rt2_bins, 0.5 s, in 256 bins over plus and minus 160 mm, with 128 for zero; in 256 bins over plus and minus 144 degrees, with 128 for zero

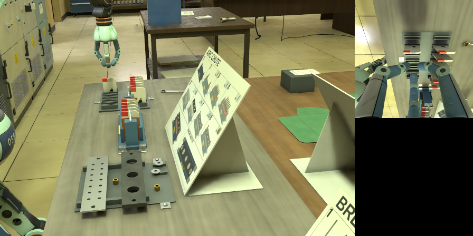R 384 349 146, 1 -1 -100, 86 -51 1, 19, tips 0 -18 146, 15 9 146, -15 9 146. Base. Camera 448 -1238 530, 12 92 -37, 99 -14 -3

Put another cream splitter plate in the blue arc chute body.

0 126 141 111 128 128 128 220 128 128 128 128 128 128 128 128 128 128 128 128
